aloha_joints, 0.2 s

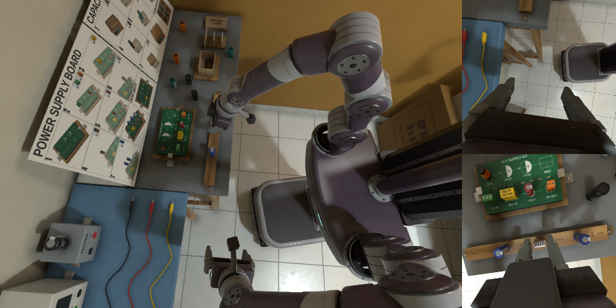R joints 16 14 15 113 5 19 -8, 462 -297 61, 33 -7 -94, -20 -98 0, 33. L joints 2 25 4 103 28 51 54, 468 125 91, 3 -36 -93, -96 24 -13, 94. Torso joints 583. Base. Camera 489 63 772, -10 -32 -94, -99 13 6
[0.042, 0.431, 0.071, 1.791, 0.486, 0.888, 0.942, 1.00, 0.278, 0.242, 0.260, 1.971, 0.083, 0.327, -0.145, 0.35, 0.583, 0.000, 0.000, 0.000]

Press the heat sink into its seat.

[0.042, 0.432, 0.071, 1.791, 0.485, 0.889, 0.942, 1.00, 0.275, 0.251, 0.265, 1.968, 0.082, 0.317, -0.142, 0.35, 0.583, 0.000, 0.000, 0.000]
